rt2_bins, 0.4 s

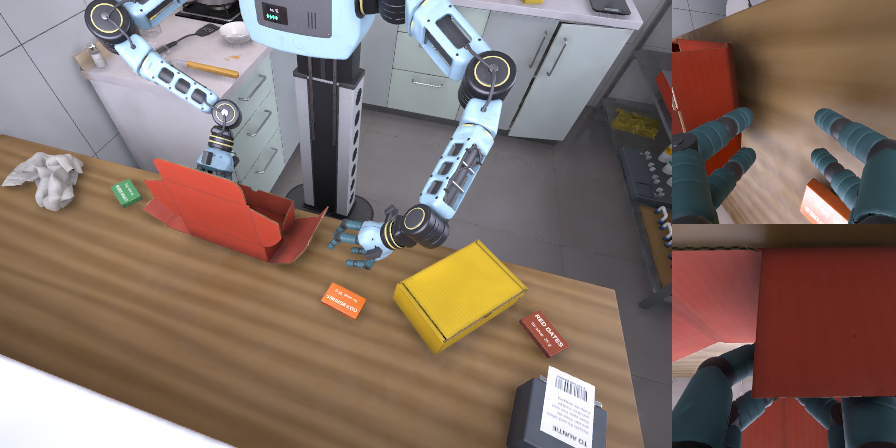R 467 -99 50, 72 1 -69, 0 100 1, 0, tips 18 -4 130, 19 8 130, -19 6 130, -19 -3 128. L 474 275 51, 0 -71 -71, 0 71 -71, 45, tips 18 31 131, 19 -31 131, -19 -32 131, -19 31 131. Base. Camera 911 417 730, -58 -22 -79, -37 93 1

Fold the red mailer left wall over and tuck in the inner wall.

0 128 128 128 128 128 128 254 128 128 128 128 128 128 128 128 128 128 128 128 129 127 129 128 128 128 165 128 128 128 128 135 128 128 134 128 128 128 128 128 128 128
